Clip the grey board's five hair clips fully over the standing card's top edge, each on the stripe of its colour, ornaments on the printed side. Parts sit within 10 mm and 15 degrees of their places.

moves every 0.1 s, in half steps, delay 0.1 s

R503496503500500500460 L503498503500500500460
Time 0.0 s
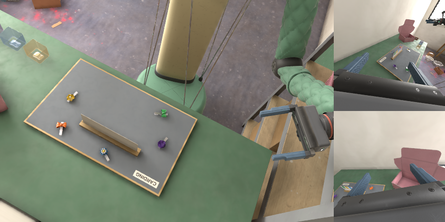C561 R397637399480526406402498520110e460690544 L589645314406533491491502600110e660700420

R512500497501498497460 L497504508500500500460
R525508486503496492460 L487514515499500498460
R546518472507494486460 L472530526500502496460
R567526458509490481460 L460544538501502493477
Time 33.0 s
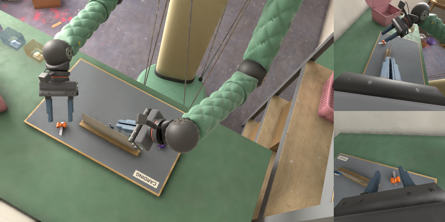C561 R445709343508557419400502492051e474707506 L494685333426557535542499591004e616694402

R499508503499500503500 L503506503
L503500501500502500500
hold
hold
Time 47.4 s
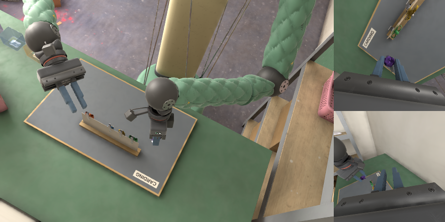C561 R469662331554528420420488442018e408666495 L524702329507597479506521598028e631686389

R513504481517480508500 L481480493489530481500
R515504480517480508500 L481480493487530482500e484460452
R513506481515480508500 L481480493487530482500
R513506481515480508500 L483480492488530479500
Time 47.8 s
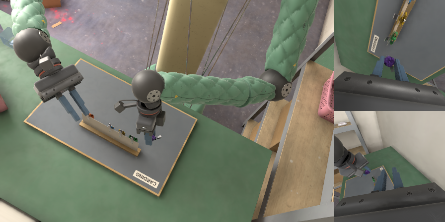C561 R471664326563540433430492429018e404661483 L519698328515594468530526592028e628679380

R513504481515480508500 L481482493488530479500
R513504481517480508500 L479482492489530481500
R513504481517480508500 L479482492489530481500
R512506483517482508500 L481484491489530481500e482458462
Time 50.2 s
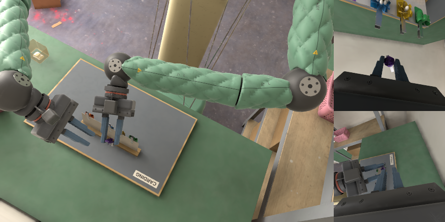C561 R477669314573565479464511408018e407654446 L488684317494548413596478481028e614631346

L474492497489530481500
L475494498489530481500
L477492498489528481500e482462489
L483494497491522486500
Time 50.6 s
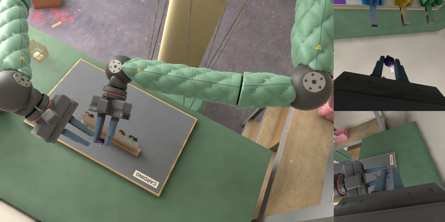C561 R477669313573565479464511408018e406655446 L482683316481543412585462464028e612624343

L490494498496514491500
L496498502
L499494503499502498500
hold
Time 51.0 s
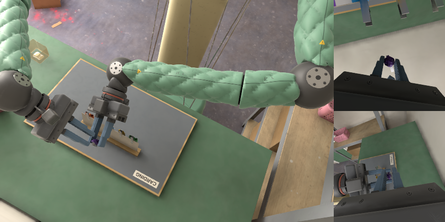C561 R477669313573565479464511408018e406654446 L479683315474541412577454456028e611619342

hold
R509510500
R514522498499500498500
R517526499
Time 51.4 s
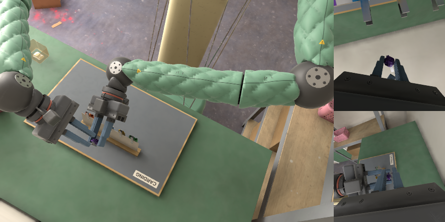C561 R478671313573565479464511407018e407655446 L479683315474541412577454456028e611619342

R515522500499500498500
hold
hold
R501496502500502500500
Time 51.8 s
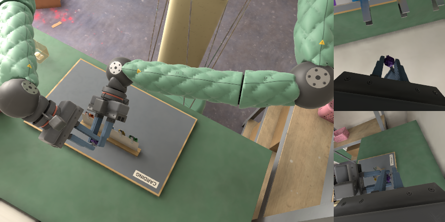C561 R480675313574564479464511407018e409657446 L479683315474541412577454456028e611619342

R503498501500502500482
R503498501500500500500
hold
hold
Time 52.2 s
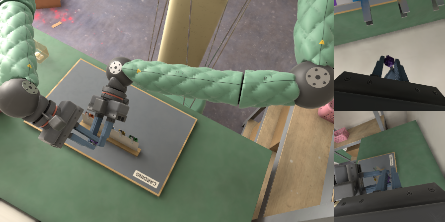C561 R480675313574564479464511408006e409658446 L479683315474541412577454456028e611619342

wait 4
L503496503498500501512
hold
hold
hold
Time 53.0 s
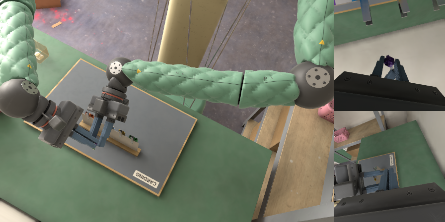C561 R480675313574564479464511408003e409658446 L479683315474540412577454456029e611619342

R502496504
hold
R501500502 L504494509
R499506498 L508488523
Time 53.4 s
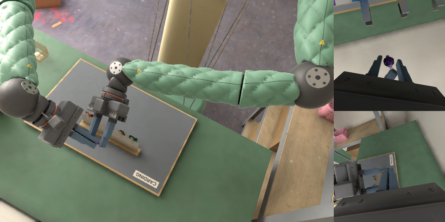C561 R480675313574564478463511408003e409657446 L479683315474540412577454456040e611619342

R499510512498502501500 L522474527e511490495
R499512536495504503500 L542454524e530476488
R499512560493506503500 L558440511500500500500e551468485
R501512574492506502500 L568436495e564464486
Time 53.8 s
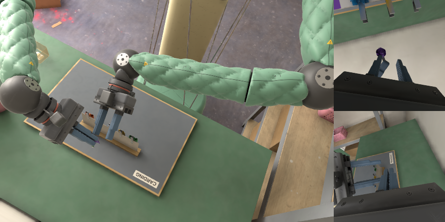C561 R479678317573564475462508408003e407658450 L485676320474540412577454456040e615616340

R501514579494506501500 L572434480e568458486
R501518579495506503500 L573436473e569456488
R499518573495506503500 L572436469e573458490
R501518564495504503500 L564442472e564462495
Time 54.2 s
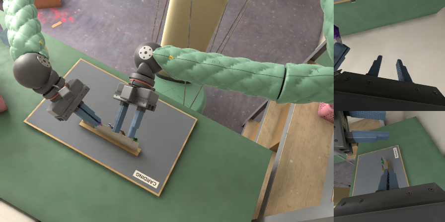C561 R479681333570564469457503410003e401656468 L500663316474540412577454456040e630607337

R502518547495504503500 L553452477e554468497
R501518526 L540466486e535478499
R501516513 L527478492
R502508504
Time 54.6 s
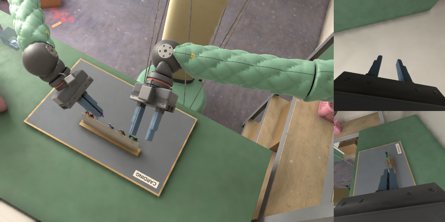C561 R479685341569564465455500411003e398654479 L509655311474540412577454456040e643599336

hold
hold
hold
hold
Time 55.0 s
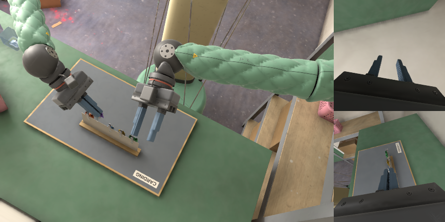C561 R479686341569564466455500411003e399654479 L510654311474541412577454456040e644599336

L503496503
R503496503 L503496503
L503496503
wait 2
R501510502
R501524502497500499500
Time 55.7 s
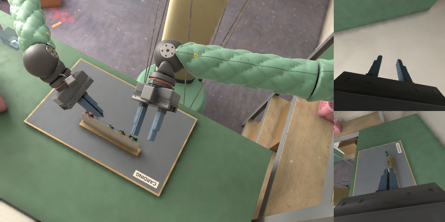C561 R479686341569564466455500411003e399654479 L510654311474540412577454456040e644599336

R501534502
R503536501
R503532501
R503522501500500500515
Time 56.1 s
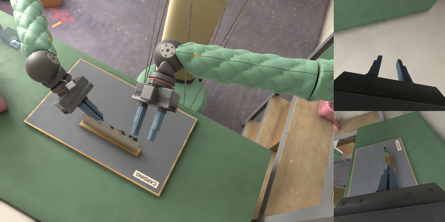C561 R479694341569563465455500411003e400657480 L510654311474540412577454456040e644599336

R501508502
hold
hold
R503494503
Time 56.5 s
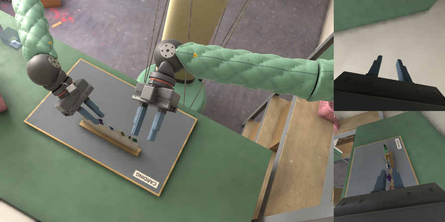C561 R479696341569563465455500411018e401658481 L510654311474540412577454456040e644599336

R503482503
R501466502
R499444503
R495428504500500500540
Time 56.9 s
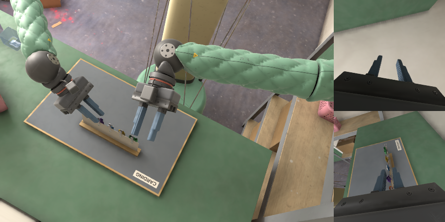C561 R479692341569563465455500411018e400657480 L510654311474540412577454456040e644599336

R480418509500500500540e480474496
R461420516498500501540e477466506
R445430523500500500519
R433444527
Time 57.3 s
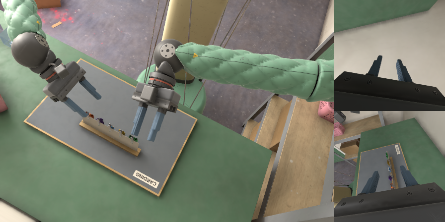C561 R473677343569563465455499411060e395650482 L510654311474540412577454456040e644599336

R428464529
R431484528
R448498522
R467502515
